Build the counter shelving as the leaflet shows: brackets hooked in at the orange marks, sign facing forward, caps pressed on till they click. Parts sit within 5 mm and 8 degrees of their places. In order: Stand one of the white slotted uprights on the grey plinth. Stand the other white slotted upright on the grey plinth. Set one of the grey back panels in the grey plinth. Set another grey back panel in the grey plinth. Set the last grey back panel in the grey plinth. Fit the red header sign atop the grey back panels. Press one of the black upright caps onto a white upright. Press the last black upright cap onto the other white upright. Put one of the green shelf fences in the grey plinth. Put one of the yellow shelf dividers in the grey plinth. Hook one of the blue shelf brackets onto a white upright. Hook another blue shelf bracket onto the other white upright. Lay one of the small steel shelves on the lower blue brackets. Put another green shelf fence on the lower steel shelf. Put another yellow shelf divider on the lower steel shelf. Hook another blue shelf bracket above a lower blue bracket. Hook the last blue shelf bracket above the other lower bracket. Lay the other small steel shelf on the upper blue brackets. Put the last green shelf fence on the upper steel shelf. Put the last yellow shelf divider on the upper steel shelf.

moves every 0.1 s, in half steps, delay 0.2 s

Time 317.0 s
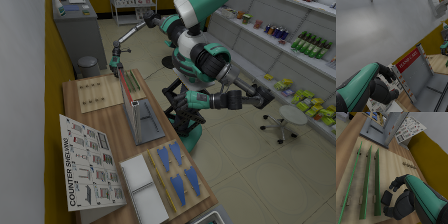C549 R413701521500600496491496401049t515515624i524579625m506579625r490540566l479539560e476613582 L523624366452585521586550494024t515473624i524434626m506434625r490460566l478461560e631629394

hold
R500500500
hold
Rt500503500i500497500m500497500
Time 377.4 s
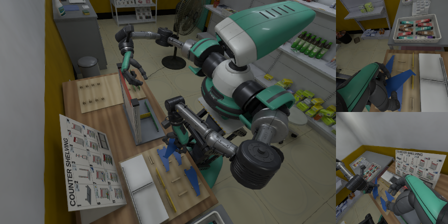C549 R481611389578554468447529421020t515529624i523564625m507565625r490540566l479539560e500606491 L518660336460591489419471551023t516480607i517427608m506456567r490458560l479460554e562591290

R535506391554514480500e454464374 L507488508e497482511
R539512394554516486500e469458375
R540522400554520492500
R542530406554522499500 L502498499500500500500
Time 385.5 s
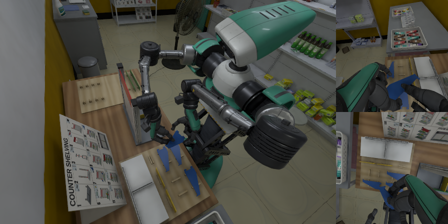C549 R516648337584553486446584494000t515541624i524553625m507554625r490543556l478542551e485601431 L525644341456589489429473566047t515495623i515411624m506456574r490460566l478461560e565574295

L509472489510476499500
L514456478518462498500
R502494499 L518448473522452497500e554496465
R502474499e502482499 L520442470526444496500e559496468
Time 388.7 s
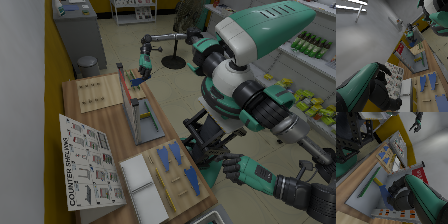C549 R474656452469593481537494407000t515540624i524553625m507553625r490543556l478542551e552611517 L558623295460589522571545447047t515495623i515411624m506456574r490460566l478461560e660624299

R485582492 L521500474524450496500
R473560490 L515500480518460496500
R468536487 L510500486512472498500
R477514489 L506500492
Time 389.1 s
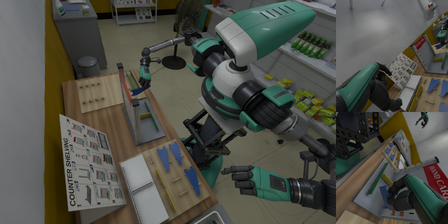C549 R472674451469593481537494407000t515540624i524552625m507553625r490543556l478542551e548612517 L562623290454586522585550485047t515495623i515411624m506456574r490460566l478461560e668627312

hold
L502500499500500500500
hold
hold
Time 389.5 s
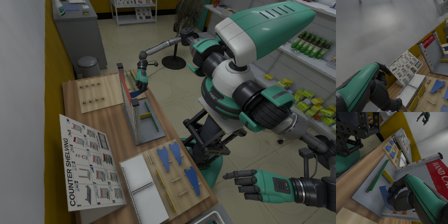C549 R468678449468593481537494407000t515540624i524552625m507553625r490543556l478542551e542611516 L563623288452585521587550494047t515495623i515411624m506456574r490460566l478461560e671627316

R498496501497500503500
R497492499496498506500
R499490498496498506500
R499492498496498506500
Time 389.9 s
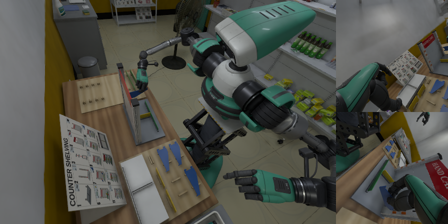C549 R468677449467592480537493408000t515540624i524552625m507553625r490543556l478542551e543611516 L563623288452585521587550494047t515495623i515411624m506456574r490460566l478461560e671627316

hold
hold
hold
hold
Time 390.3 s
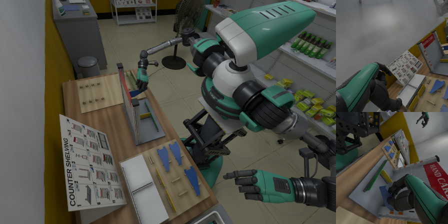C549 R468676449465591478539492408000t515540624i524552625m507553625r490543556l478542551e544612516 L563623288452585521587550494047t515495623i515411624m506456574r490460566l478461560e671627316

R497500499
R495500497
R494500496
R492498496
R492498496
hold
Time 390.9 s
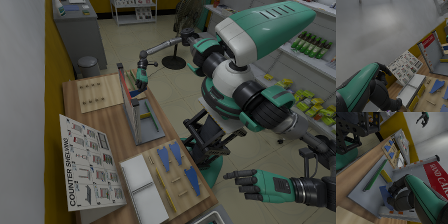C549 R467676449465591478539492408000t515540624i524552625m507553625r490543556l478542551e543612516 L563623288452585521587550494047t515495623i515411624m506456574r490460566l478461560e671627316

hold
hold
R496498499
R493498498
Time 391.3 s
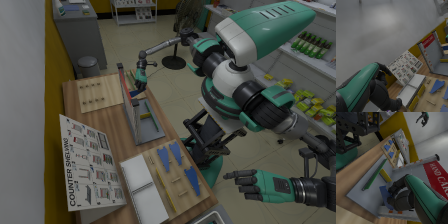C549 R466676448465591478539492408000t515540624i524552625m507553625r490543556l478542551e542612516 L563623288452585521587550494047t515495623i515411624m506456574r490460566l478461560e671627316

R492500496
hold
hold
R500500500
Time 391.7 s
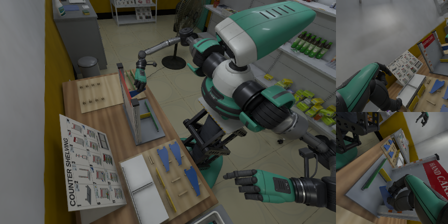C549 R465676448465591477539492408000t515540624i524552625m507553625r490543556l478542551e541612516 L563623288452585521587550494047t515495623i515411624m506456574r490460566l478461560e671627316

R500502500501500497500 L500500500
R498504501
R498504501
R500504500501500497500
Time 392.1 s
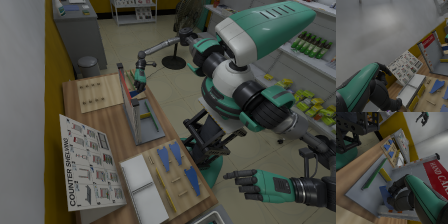C549 R464677447466591478539492408000t515540624i524552625m507553625r490543556l478542551e540612516 L563623288452585521587550494047t515495623i515411624m506456574r490460566l478461560e671627316

R500502500
R500502500
R499502498501500497500
R499504498
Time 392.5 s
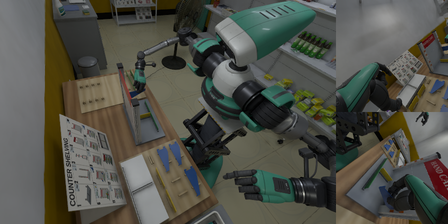C549 R464677448467592478539492408000t515540624i524552625m507553625r490543556l478542551e539611515 L563623288452585521587550494047t515495623i515411624m506456574r490460566l478461560e671627316

R497502499501500497500
R498502501
hold
hold
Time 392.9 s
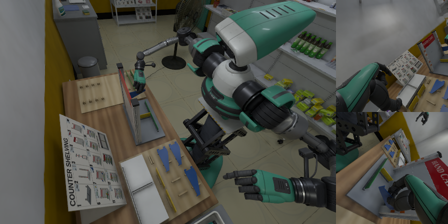C549 R464678447468593479539492408000t516540624i524553625m507553625r490543556l478542551e537611515 L563623288452585521587550494047t515495623i515411624m506456574r490460566l478461560e671627316

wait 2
Rt501513495i498494498m499493496
Rt500505499i499498500m500498499
Rt500499500i500501500m500501500
Rt500499500m500501500
Rt500498500i500502500m500502500
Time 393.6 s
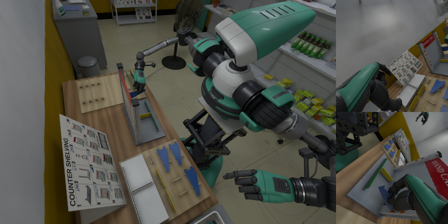C549 R464678447468593479539492408000t516539624i524553625m507554625r490543556l478542551e537611515 L563623288452585521587550494047t515495623i515411624m506456574r490460566l478461560e671627316

R500500500t500498500i500502500m500502500
Rt500495500i500506500m500506500r500499501l500499501
Rt500492500i500509500m500510500r500499502
Rt500493500i500508500m499508500r500498506l501498505
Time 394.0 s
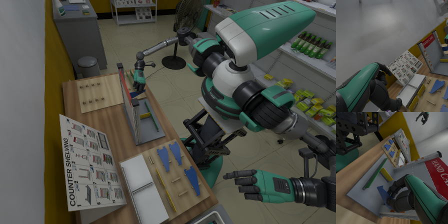C549 R464678447468593479539492408004t516537625i524556625m507556625r490543556l478542551e537611515 L563623288452585521587550494047t515495623i515411624m506456574r490460566l478461560e671627316

Ri500505500r500499504l501499504
Rr500499507l501498504
Rr500499505l501498503
R500500500r500499503l500499503
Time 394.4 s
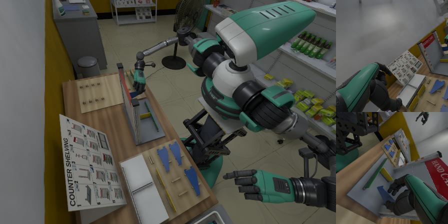C549 R464678447468593479539492408021t515529624i524564625m506565625r490541561l479540555e537611515 L563623288452585521587550494047t515495623i515411624m506456574r490460566l478461560e671627316

Rr500500502
hold
Rl500501501
hold
R500496500
R500476500
R502452499499502498500
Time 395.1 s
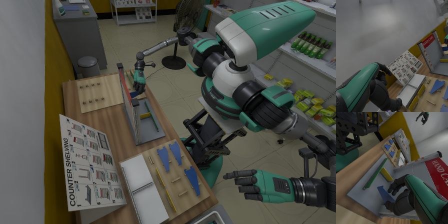C549 R464678447468593479539492408021t515529625i524565625m506565625r490540566l478539559e537611515 L563623288452585521587550494047t515495623i515411624m506456574r490460566l478461560e671627316

R508430497493510492500
R518416496487520485500e540508508
R529408499480532479500e559516512
R538406500474542473500 Le498510501
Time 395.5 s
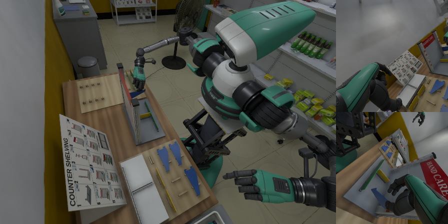C549 R465670447470593478536490407021t515529625i524565625m506565625r490540566l478539559e540611516 L563623288452585521587550494047t515495623i515411624m506456574r490460566l478461560e671627316

R542406499469546470500
R542406499469546470500
R542406499471546470500
R542408499471546470500
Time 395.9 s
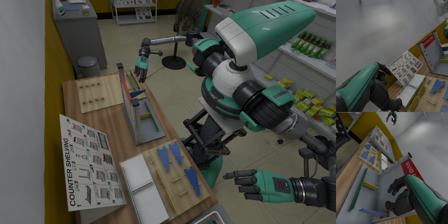C549 R472651447479593470507471405021t515529625i524565625m506565625r490540566l478539559e553614517 L563623288452585521587550494047t515495623i515411624m506456574r490460566l478461560e670628316

R540414499472544472500
R535422499472540473500
R527438499478532480500
R519458500485522486500
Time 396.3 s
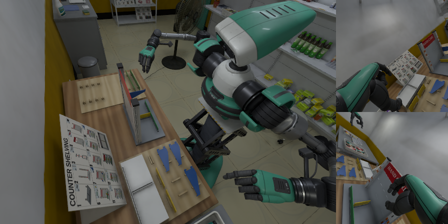C549 R481633446485589457470455416021t515529625i524565625m506565625r490540566l478539559e570614516 L563623288452585521587550494047t515495623i515411624m506456574r490460566l478461560e670628316

R511478501493510492500
hold
hold
hold
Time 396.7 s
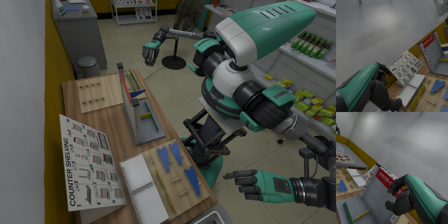C549 R486623446487585450452450428021t515529625i524565625m506565625r490540566l478539559e578613514 L563623288452585521587550494047t515495623i515411624m506456574r490460566l478461560e670628316

hold
B500501500
B500508500
B500521499
B500533499
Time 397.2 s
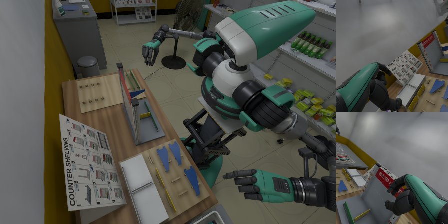C549 R486623446487585450452450428021t515529625i524565625m506565625r490540566l478539559e578613514 L563623288452585521587550494047t515495623i515411624m506456574r490460566l478461560e670628316

B500538499
B500534499
B500523499
hold
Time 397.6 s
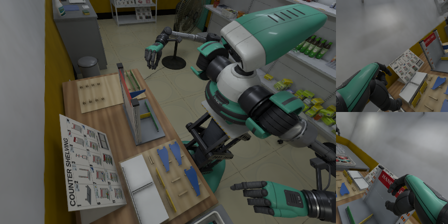C549 R491623436487585450452450428021t515529625i524565625m506565625r490540566l478539559e584613504 L568623278453586521587550494047t515495623i515411624m506456574r490460566l478461560e675628306

B500502500
B500501500
B500503500
B500504500
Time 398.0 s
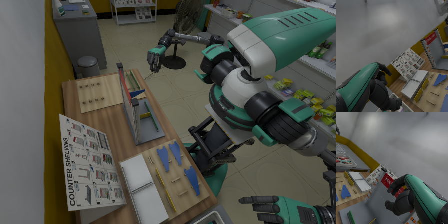C549 R494623431487586450452450428021t515529625i524565625m506565625r490540566l478539559e586613499 L570623273452585521587550494047t515495623i515411624m506456574r490460566l478461560e678628300

B500505500
B500506500
B500506500
B500507499
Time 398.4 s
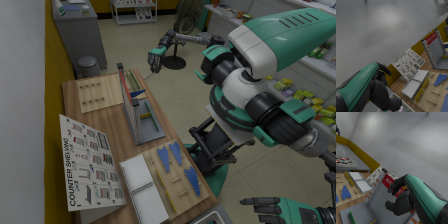C549 R495623429487586450452450428021t515529625i524565625m506565625r490540566l478539559e587613498 L571623271452585521587550494047t515495623i515411624m506456574r490460566l478461560e678628299

B500507499
B500509500
B500509500
B500510500
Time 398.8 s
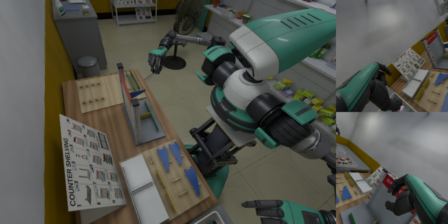C549 R496623428487585450451450428021t515529625i524565625m506565625r490540566l478539559e589613495 L572623270453586521587550493047t515495623i515411624m506456574r490460566l478461560e679628296

B500510499
B500511500
B500511500
B500511500
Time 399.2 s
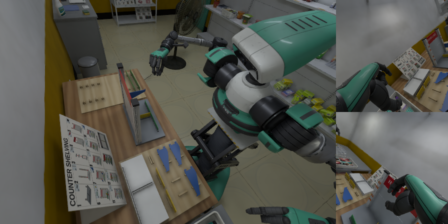C549 R497623424487585450452450428021t515529625i524565625m506565625r490540566l478539559e590613492 L574623266453586521587550493047t515495623i515411624m506456574r490460566l478461560e681628293

B500512499
B500512499
B500512500
B500511500
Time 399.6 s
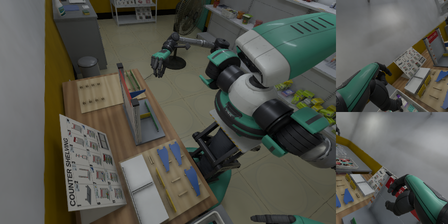C549 R500623420487585450451450428021t515529625i524565625m506565625r490540566l478539559e593613488 L576623262453585521587550493047t515495623i515411624m506456574r490460566l478461560e683628289

B500511500
B500511499
B500511499
B500510500
